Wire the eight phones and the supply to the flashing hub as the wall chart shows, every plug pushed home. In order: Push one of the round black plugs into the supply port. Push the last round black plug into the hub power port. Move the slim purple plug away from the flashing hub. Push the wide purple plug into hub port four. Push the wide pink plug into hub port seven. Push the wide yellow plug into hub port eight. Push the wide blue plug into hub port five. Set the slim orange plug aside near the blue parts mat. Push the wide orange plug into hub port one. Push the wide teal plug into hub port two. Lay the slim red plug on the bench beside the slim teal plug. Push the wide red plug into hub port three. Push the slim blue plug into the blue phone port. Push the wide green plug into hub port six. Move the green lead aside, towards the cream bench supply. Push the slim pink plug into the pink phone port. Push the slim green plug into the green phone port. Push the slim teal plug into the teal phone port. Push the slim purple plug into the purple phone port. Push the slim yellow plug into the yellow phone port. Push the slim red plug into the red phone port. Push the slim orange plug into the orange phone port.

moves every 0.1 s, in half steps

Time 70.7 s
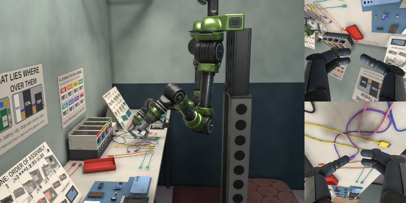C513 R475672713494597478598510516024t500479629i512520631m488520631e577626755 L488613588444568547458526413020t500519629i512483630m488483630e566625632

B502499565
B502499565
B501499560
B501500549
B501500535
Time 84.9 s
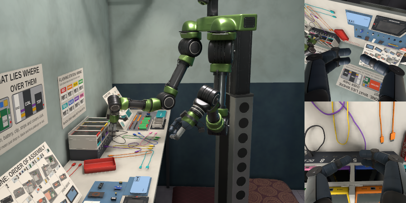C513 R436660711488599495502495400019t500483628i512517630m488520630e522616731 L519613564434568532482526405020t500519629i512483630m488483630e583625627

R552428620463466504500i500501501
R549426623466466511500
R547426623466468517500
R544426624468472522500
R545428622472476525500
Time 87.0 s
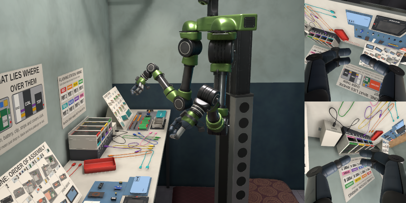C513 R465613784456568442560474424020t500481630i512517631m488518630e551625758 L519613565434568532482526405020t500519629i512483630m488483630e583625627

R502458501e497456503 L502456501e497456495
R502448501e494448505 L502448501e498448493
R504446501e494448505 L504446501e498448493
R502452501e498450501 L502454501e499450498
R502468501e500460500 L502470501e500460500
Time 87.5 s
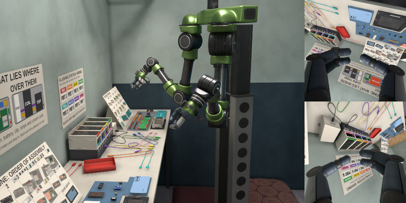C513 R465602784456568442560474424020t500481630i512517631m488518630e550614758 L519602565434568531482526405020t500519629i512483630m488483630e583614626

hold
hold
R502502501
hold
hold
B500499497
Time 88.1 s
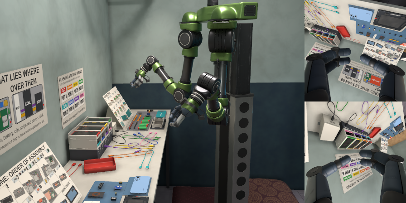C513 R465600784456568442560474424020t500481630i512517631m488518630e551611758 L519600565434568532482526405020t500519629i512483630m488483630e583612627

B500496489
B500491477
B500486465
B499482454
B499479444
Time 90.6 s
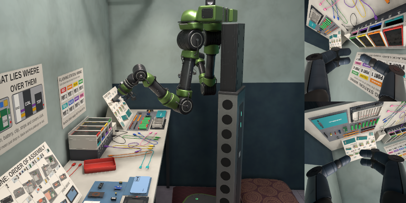C513 R555600884428568484496474404020t500481630i512517631m488518630e603611809 L454601683471569567425526440021t500520630i512482630m488482630e543612689

L523564590490516493500
L532576610486522492500
L539584622481526492500
L540586625481528494500
L542586625480532496500
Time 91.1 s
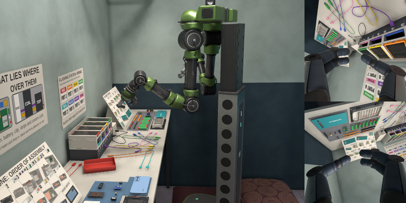C513 R555600884428568484496474404020t500481630i512517631m488518630e603611809 L460617707486578561417525450025t500521630i512480630m488480630e557613696

L544586624479534500500
L547586623479536502500
L549588621477538506500
L549588621479542508500
L551588622478544510500
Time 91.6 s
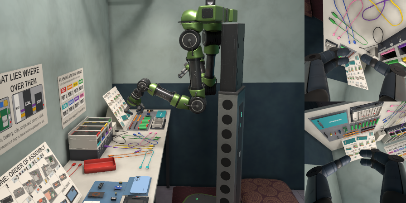C513 R555600884428568484496474404020t500481630i512517631m488518630e603611809 L471637735501588548405516472025t500521630i512480630m488480630e567612692

L554588620480544513500
L554588620480546517500
L554590619484548520500
L555592617485548521500
L557594615485548523500
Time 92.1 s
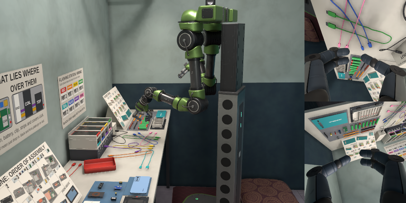C513 R555600884428568484496474404020t500481630i512517631m488518630e603611809 L483657762504595532400502507025t500521630i512480630m488480630e565612688

L557594609485548523500
L549578588490540520500
L535558563493530515500
L523536536498518508500
L511520520499510504500
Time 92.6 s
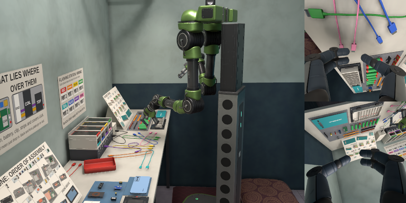C513 R555600884428568484496474404020t500481630i512517631m488518630e603611809 L493673780498597523407490535025t500521630i512480630m488480630e559612690

L504510507
hold
hold
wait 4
L499502498
hold
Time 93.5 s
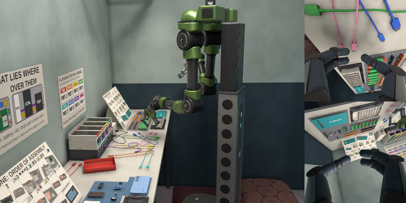C513 R555600884428568484496474404020t500481630i512517631m488518630e603611809 L493674781498597523407490536025t500521630i512480630m488480630e559612691

hold
hold
L499518498
L496534499
L498546501
L499546502
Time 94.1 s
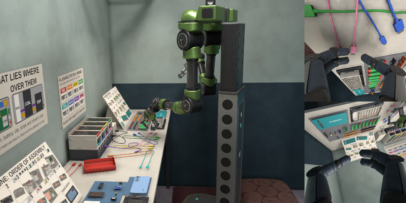C513 R555600884428568484496474404020t500481630i512517631m488518630e603611809 L492679781498597523407490536025t500521630i512480630m488480630e558613692

L502540501
L500532500
L501522498
L501516498
hold
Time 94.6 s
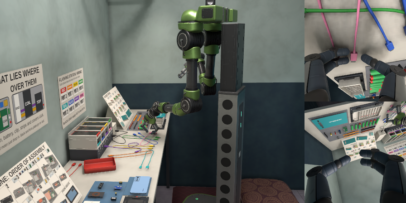C513 R555600884428568484496474404020t500481630i512517631m488518630e603611809 L492685782498597523407490536025t500521630i512480630m488480630e557613693

hold
hold
Li500500501
Lm500500501
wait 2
L504502499
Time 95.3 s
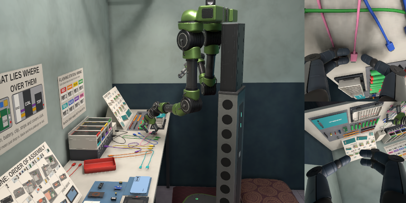C513 R555600884428568484496474404020t500481630i512517631m488518630e603611809 L492685782498597523407490536025t500521630i512480630m488480631e557613693

L506502502t500496500i500504501m500505500
Lt500495500i500505500
Lt500495500i500505500m500505500
Lt500495500i500505500m500505500
Lt500495500i500505500m500505500
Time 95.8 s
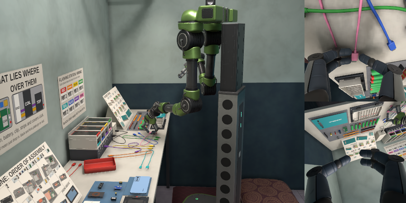C513 R555600884428568484496474404020t500481630i512517631m488518630e603611809 L493685782498597523407490536014t500516630i512485631m488485631e557613693

Lt500495500i500505500m500505500
Lt500499500i500505500m500501500
Lt500496498i500504498m500504498
hold
Lt500496498
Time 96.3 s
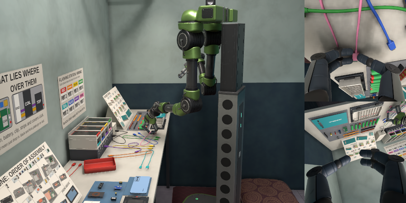C513 R555600884428568484496474404020t500481630i512517631m488518630e603611809 L493685782498597523407490536007t500512629i512488631m488488631e557613693

Lt500496498i500504498m500504498
hold
hold
L501498498t500494497i500505497m500505497
L499490496
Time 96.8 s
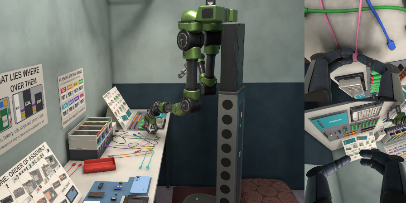C513 R555600884428568484496474404020t500481630i512517631m488518630e603611809 L493685782498597523407490536007t500512629i512488631m488488631e557613693

L498476491i500506497m500506497
L494464484500496500500t500493496
L472450467499476498500t500492496i500506497m500507497
L447440448495452494500
L428436433493432494500t500491494i500507496m500507496
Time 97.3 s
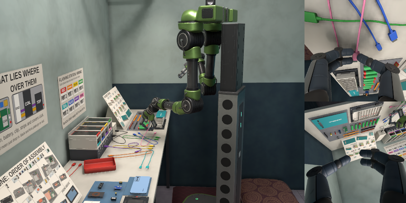C513 R555600884428568484496474404020t500481630i512517631m488518630e603611809 L489676777497598522403491524007t500512629i512488631m488489631e558613692

L420440426493422494500
L419452423495418496500t500490494i500508496m500508496
L419462421497416497500
L420472420496416499500t500489493m500509495
L419480421496416499500
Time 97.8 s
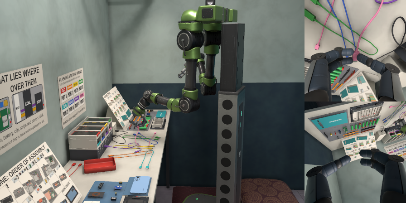C513 R555600884428568484496474404020t500481630i512517631m488518630e603611809 L470665760489598515407496463007t500512629i512488631m488489631e554613697

L419492421496414501500t500488492i500509495m500510494
L417502421497414503500
L414516418496416505500
L411528415496418507500t500487491i500510494m500511494
L409544414494422507500
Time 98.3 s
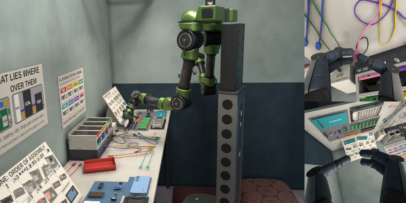C513 R555600884428568484496474404020t500481630i512517631m488518630e603611809 L451666742482598504449493414007t500512629i512488631m488489631e541611706

L411554419494428507500t500486490i500511494m500512493
L430552435496444507500
L452542452498462506500t500485489i500512493
L471526471499478504500t500484488m500513492
L484514483499488502500
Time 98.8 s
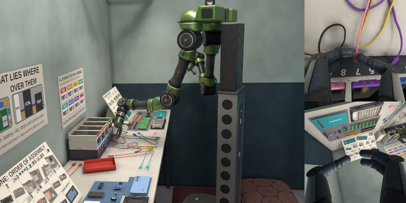C513 R554600884428568484496474404020t500481630i512517631m488518630e603611809 L436676729478597493487490401007t500512629i512488631m488488631e526606711

hold
L499504496
hold
hold
hold
